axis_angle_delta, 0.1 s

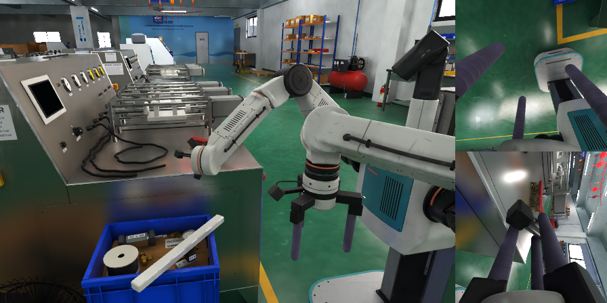R 637 -354 858, -7 -96 -29, 59 -27 76, 38. L 468 209 855, 0 0 -100, 0 -100 0, 116. Camera 752 683 1252, -19 -92 -34, -98 20 -1

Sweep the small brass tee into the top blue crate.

right position: -1.7 -1.9 -0.1; rotation: -0.43 0.84 0.34 13.9; gripper: 3.5
left position: 0.0 0.0 0.0; rotation: 0.61 -0.79 -0.06 0.1
